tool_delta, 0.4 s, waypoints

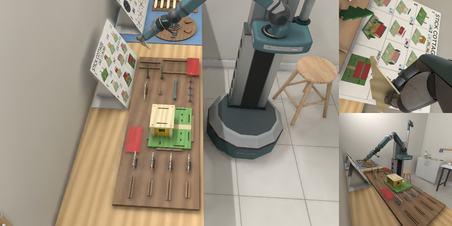R -145 1077 1456, -53 68 51, -68 1 -73, 0, tips 15 40 124, 20 54 125, 4 54 125. Base. Camera 1258, 1 76 65, 100 -1 0

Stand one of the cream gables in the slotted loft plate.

R615693364471498470501t500510496i500493498m500496498
